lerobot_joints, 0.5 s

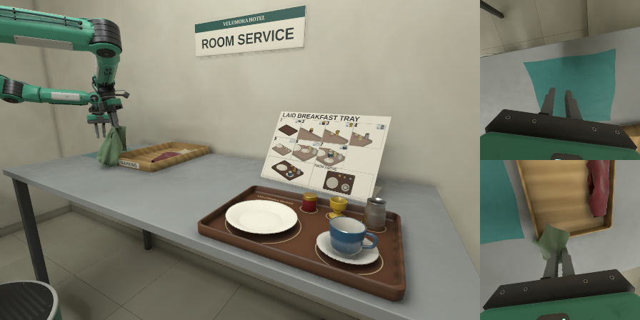R joints 89 31 -109 94 -98 82 -117, 602 -174 190, 0 -20 -98, 4 -98 20, 8. L joints 62 19 -72 65 -117 86 113, 700 124 106, -1 -1 -100, 94 -34 -1, 21. Torso joints 786. Base. Camera -118 -1288 335, 83 49 -25, 51 -86 0
{"right_j1.pos": 89.5, "right_j2.pos": 30.7, "right_j3.pos": -108.6, "right_j4.pos": 94.3, "right_j5.pos": -97.6, "right_j6.pos": 81.6, "right_j7.pos": -117.2, "right_grip.pos": 8, "left_j1.pos": 62.0, "left_j2.pos": 18.7, "left_j3.pos": -71.5, "left_j4.pos": 64.6, "left_j5.pos": -117.1, "left_j6.pos": 86.1, "left_j7.pos": 112.6, "left_grip.pos": 19, "t1.pos": 786.3, "forward.pos": 0.0, "left.pos": 0.0, "turn_left.pos": 0.0}

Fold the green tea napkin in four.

{"right_j1.pos": 89.3, "right_j2.pos": 31.8, "right_j3.pos": -109.8, "right_j4.pos": 87.6, "right_j5.pos": -98.3, "right_j6.pos": 81.8, "right_j7.pos": -123.4, "right_grip.pos": 5, "left_j1.pos": 61.9, "left_j2.pos": 18.7, "left_j3.pos": -71.6, "left_j4.pos": 64.4, "left_j5.pos": -117.2, "left_j6.pos": 85.9, "left_j7.pos": 112.5, "left_grip.pos": 19, "t1.pos": 789.0, "forward.pos": 0.0, "left.pos": 0.1, "turn_left.pos": 0.0}
